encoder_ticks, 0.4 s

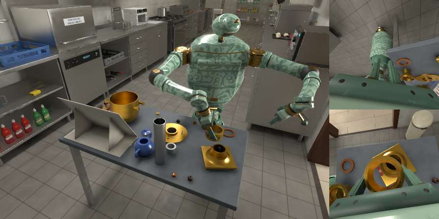R joints 91 32 -89 88 112 -68 -5, 570 -56 156, 11 48 -87, 97 -23 -1, 87. L joints 90 59 -91 93 148 -113 103, 433 299 147, -43 -27 -86, 54 -84 -1, 21. Torso joints 258. Base. Camera 1390 -265 788, -85 -6 -52, -7 100 0
3084,2407,1030,3049,3322,1278,1989,87,3074,2715,1013,3107,3737,760,3222,21,258,0,0,2048

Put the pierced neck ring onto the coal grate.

3078,2310,1008,2933,3218,1340,2129,77,3074,2716,1013,3107,3737,761,3221,21,258,0,0,2048
